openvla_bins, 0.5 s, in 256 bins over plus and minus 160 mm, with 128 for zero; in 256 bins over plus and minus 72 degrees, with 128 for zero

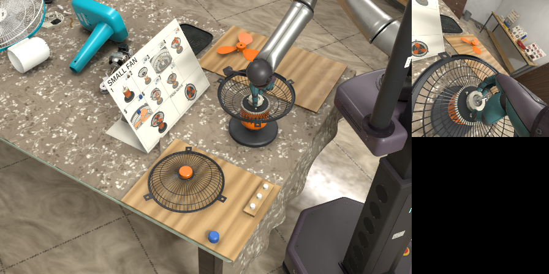R 173 -137 1792, 0 68 74, 24 -71 66, 40, tips 13 18 124, 24 74 126, 6 72 125, -10 42 56, -22 42 51. Base. Camera 1391, -1 -68 -74

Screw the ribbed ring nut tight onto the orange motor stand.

128 129 128 128 198 204 67 128 128 128 128 128 128 128 128 128 128 128 128 128 128 128 128 128 128
